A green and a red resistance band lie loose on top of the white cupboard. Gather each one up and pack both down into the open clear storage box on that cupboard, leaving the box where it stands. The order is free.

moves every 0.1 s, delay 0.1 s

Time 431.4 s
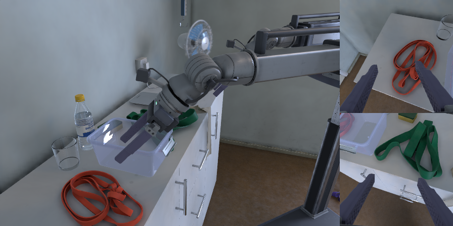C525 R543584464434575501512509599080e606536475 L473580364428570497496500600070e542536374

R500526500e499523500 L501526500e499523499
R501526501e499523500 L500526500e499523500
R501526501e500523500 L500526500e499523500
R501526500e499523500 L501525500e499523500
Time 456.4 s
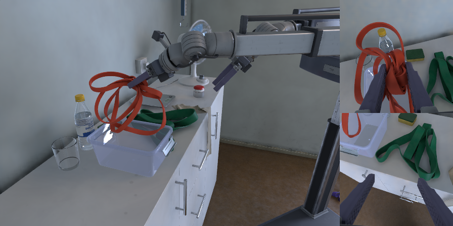C525 R543579464434575501512509599080e606531475 L472566438427555540550504586033e543531415

R501525500e499523500 L501524500e500523500
R501525500e499523500 L501524500e500523500
R501525500e500523500 L501523500e500523500
R501526500e499523500 L501524499e500523500
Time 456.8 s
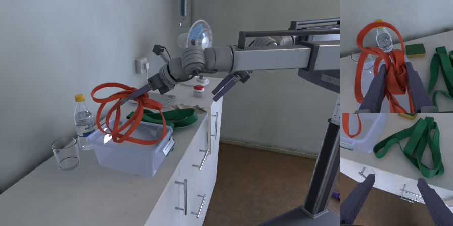C525 R543589464434575501512509599080e606541475 L472576438427555540550504586033e543541415

R501525500e499523500 L501524499e500523500
R501526500e499523500 L501524499e499523500
R501525500e499523500 L501524500e500523500
R501526499e499523500 L500524500e499523500
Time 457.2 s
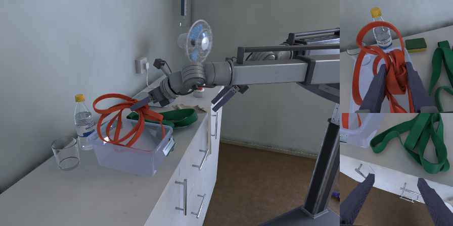C525 R543599464434575501512509599080e606551475 L472586438427555540550504586033e543551415

R501525499e499523500 L500524500e499523500
R501525500e499523500 L501524500e500523500
R501523500e500523500 L501522500e501523500
R501520500e502523500 L501518500e502523499
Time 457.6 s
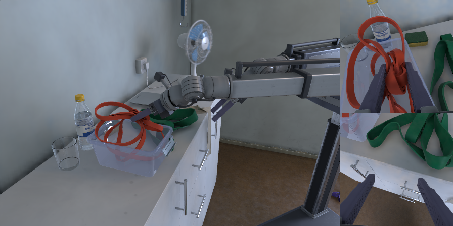C525 R543609464434575501512509599080e606561475 L472596438426555540550504586033e543561415

R501514500e502517500 L501512499e502517499
R501507500e501509500 L501506499e501509499
hold
hold
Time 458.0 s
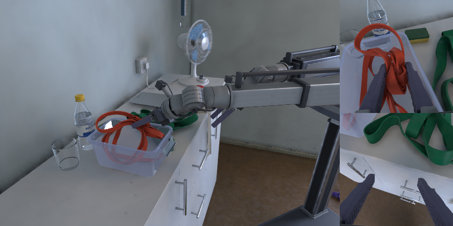C525 R543613464433574501511510599080e607566475 L472600437426553541550504586033e544566415

hold
hold
hold
hold
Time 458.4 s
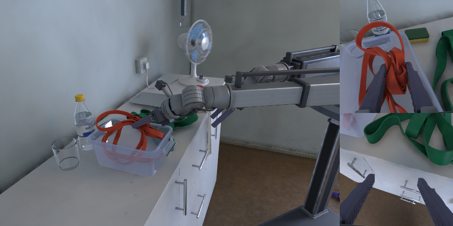C525 R543613464433574501511510599080e607566475 L472600438426553541550504586033e544566415

hold
hold
hold
hold
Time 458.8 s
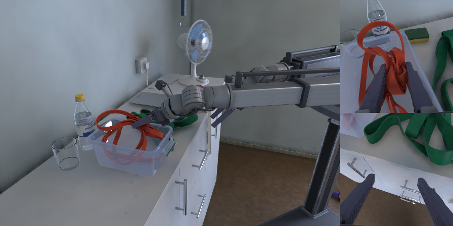C525 R543613464433574501511510599080e607566475 L472600438426553541550504586033e544566415

hold
L504499498499499500500
L506502496499499499500
L508507493498498496500
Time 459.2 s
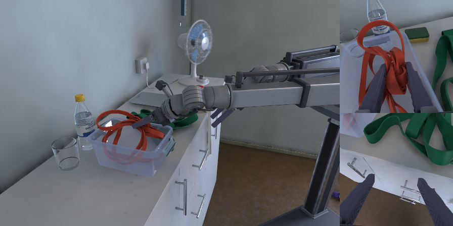C525 R543613464433574501511510599080e607566475 L473600437426554540550504587033e544566415

L508512492496497493500
L505519493494497490500
L502523495493497487500
L498525495492498486500
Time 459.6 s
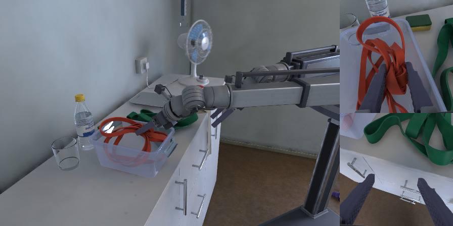C525 R543613464433574501511510599080e607566475 L475608434434566534548503588033e542566416

L496524496491498485500
L494523497491498485500
L495521498491499486500
L496517499492500487500
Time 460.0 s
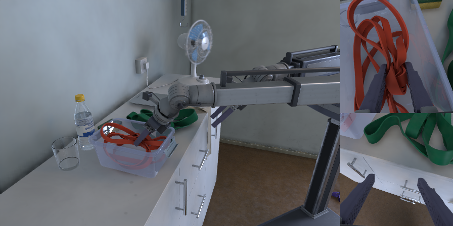C525 R543613464433574501511510599080e607566475 L473618433449582525548503588033e530566419

L498513499494501489500
L499509499495501492500
L500506499497501493500
hold
